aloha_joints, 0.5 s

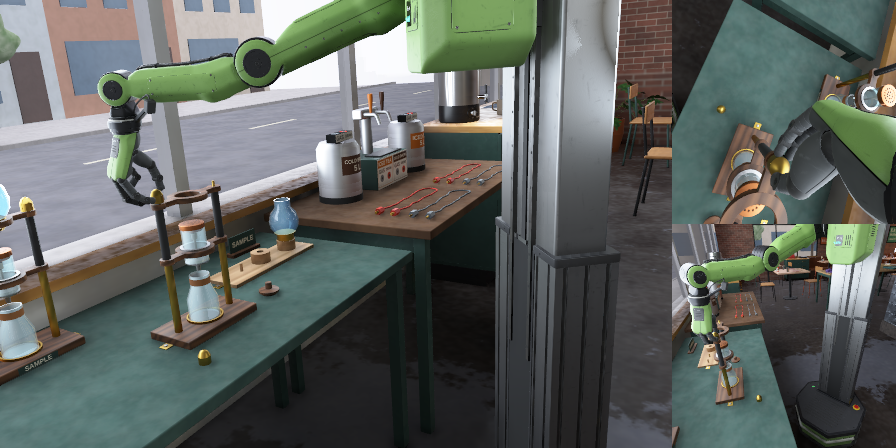R joints 63 7 27 -87 -44, 638 -266 350, -44 -42 -79, 66 45 -60, 21, tips 14 29 124, 24 63 125, 7 68 126, -10 41 62. Torso joints 884. Base. Camera 350 953 595, -7 -96 -28, -99 10 -7
[1.096, 0.124, 0.472, -1.522, -0.769, 0.22, 0.014, 0.029, 0.124, 0.024, 0.063, 0.125, 0.007, 0.068, 0.126, -0.010, 0.041, 0.062, 0.884, 0.000, 0.000, 0.000]

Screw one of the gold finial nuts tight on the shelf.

[1.011, 0.187, 0.636, -1.587, 0.340, 0.06, 0.016, 0.034, 0.123, 0.023, 0.061, 0.124, 0.007, 0.065, 0.124, -0.010, 0.041, 0.062, 0.884, 0.000, 0.000, -0.001]
